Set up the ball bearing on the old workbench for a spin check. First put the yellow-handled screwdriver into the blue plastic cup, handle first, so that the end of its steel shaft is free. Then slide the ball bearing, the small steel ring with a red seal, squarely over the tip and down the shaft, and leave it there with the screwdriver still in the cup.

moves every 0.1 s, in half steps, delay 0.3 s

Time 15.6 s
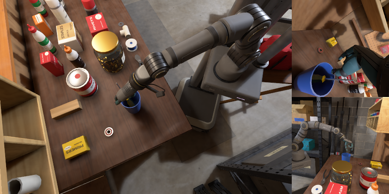C569 R468643302478597507413483454024t512514605i513565606m505537562e572596344

R478512475470536501500i500502500
R477512477469538503500t501497500i500502500
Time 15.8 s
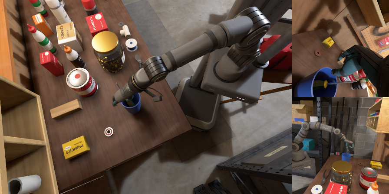C569 R467643301478597502410480462025t512514605i513565606m505537562e571596343

R478512475469538503500i500502500
R478512475469538503500t500498500i500502500
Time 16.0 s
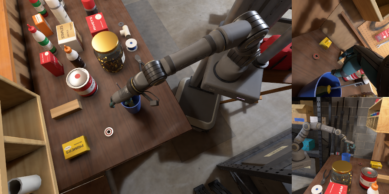C569 R465644298477597496406477474027t512512605i513567606m505537562e571598341

R478512475470536501500t500498500i500503500
R478512475470536501500t500498500
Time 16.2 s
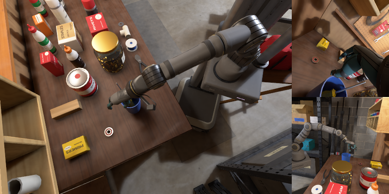C569 R463645296476597489404475487029t512511605i513568606m505537562e570599338

R478512475470536501500t500497500i500503500
R478512475469538503500
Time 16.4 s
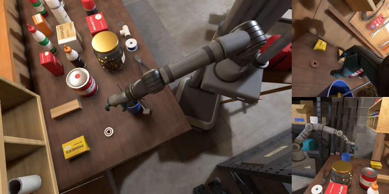C569 R461646294474595483404474500031t513510605i513569606m505537562e570601335

R478514475469538503500t500497500i500502500
R480520476469538503500
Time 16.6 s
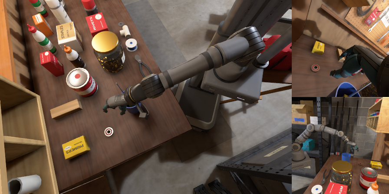C569 R459646292472593478404474512033t513508605i513571606m505537562e569603331

R483526479470536501500t500498500i500502500
R485538483470536501500
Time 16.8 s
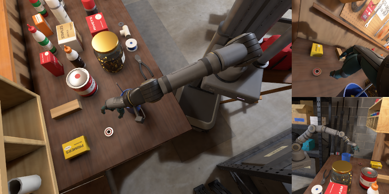C569 R457647289469591473406475525035t513507605i513572606m505537562e569606328

R489552488470536501500
R493568493470538501500
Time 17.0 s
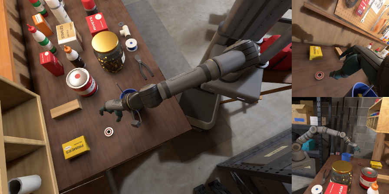C569 R455649287464587467411479541037t513505605i513573606m505537562e568611323

R498582496469538503500
R502592501472536502500
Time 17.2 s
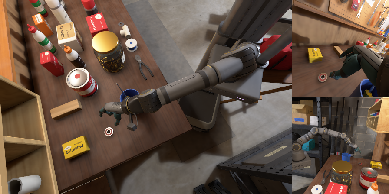C569 R453650286461585464415481549038t513505605i513574606m505537562e567612322

R505596503472534502500
R504582505477528501500
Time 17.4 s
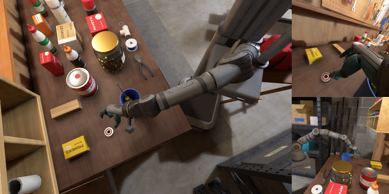C569 R452656285457582461421486559038t513505605i513574606m505537562e567616319

R504564505483520500500
R503540502490512500500
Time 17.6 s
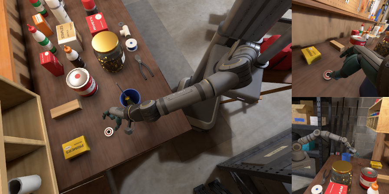C569 R452663284452578459428491569038t513505605i513574606m505537562e568620315

hold
R500508500
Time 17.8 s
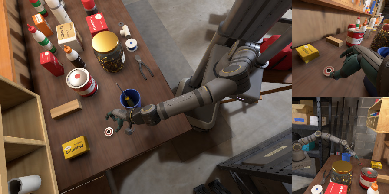C569 R453670285448574458435496576038t513505605i513574606m505537562e568624312

R500504500500502500500
hold
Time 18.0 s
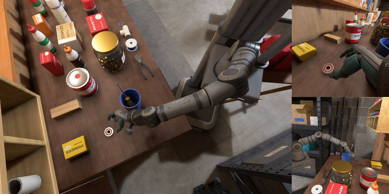C569 R453674285446573458438499578038t513505605i513574606m505537562e568626311

hold
hold
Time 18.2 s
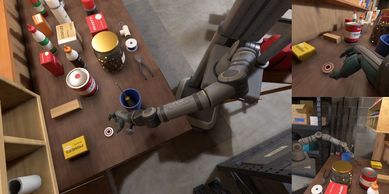C569 R453675285445572458439500579038t513505605i513574606m505537562e568627311

R491516492t500501500i500499500
R480528484500498500500t500503500i500497500
